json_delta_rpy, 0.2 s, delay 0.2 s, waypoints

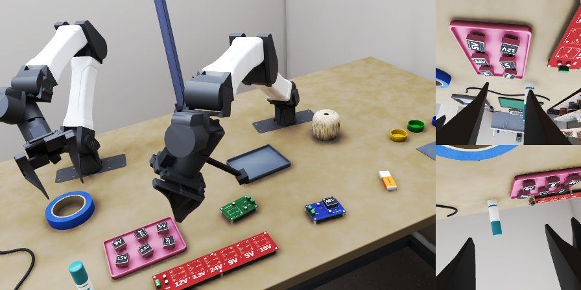R 293 -326 117, 76 29 -58, -34 94 2, 75. L 450 -95 97, -2 -64 -77, 100 -4 0, 41. Camera 1052 -117 619, -83 16 -54, 26 96 -12

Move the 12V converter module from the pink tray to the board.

{"left": {"position": {"x": -6.0, "y": -7.1, "z": -35.6}, "rotation": {"roll": 1.5, "pitch": -0.1, "yaw": -2.4}}}
